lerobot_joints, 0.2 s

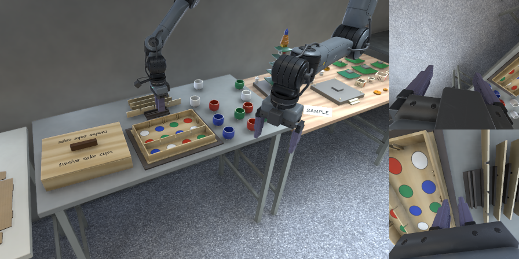R joints -9 32 -13 73 -43 -46 -101, 288 -384 76, 0 0 -100, -42 -91 0, 22. L joints -3 1 -8 101 7 -98 1, 415 207 268, 0 0 -100, 0 -100 0, 94. Torso joints 754. Base. Camera 1028 411 770, -62 -50 -61, -62 78 0
{"right_j1.pos": -9.2, "right_j2.pos": 32.3, "right_j3.pos": -13.5, "right_j4.pos": 73.4, "right_j5.pos": -42.9, "right_j6.pos": -46.1, "right_j7.pos": -100.5, "right_grip.pos": 24, "left_j1.pos": -2.6, "left_j2.pos": 1.3, "left_j3.pos": -8.1, "left_j4.pos": 100.9, "left_j5.pos": 6.8, "left_j6.pos": -98.2, "left_j7.pos": 1.5, "left_grip.pos": 100, "t1.pos": 753.6, "forward.pos": 0.0, "left.pos": 0.0, "turn_left.pos": 0.0}

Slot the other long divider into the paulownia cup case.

{"right_j1.pos": -11.7, "right_j2.pos": 35.7, "right_j3.pos": -11.0, "right_j4.pos": 71.5, "right_j5.pos": -43.5, "right_j6.pos": -41.2, "right_j7.pos": -102.3, "right_grip.pos": 24, "left_j1.pos": -2.6, "left_j2.pos": 1.3, "left_j3.pos": -8.2, "left_j4.pos": 100.8, "left_j5.pos": 6.8, "left_j6.pos": -98.1, "left_j7.pos": 1.5, "left_grip.pos": 100, "t1.pos": 753.8, "forward.pos": 0.0, "left.pos": -0.1, "turn_left.pos": 0.0}
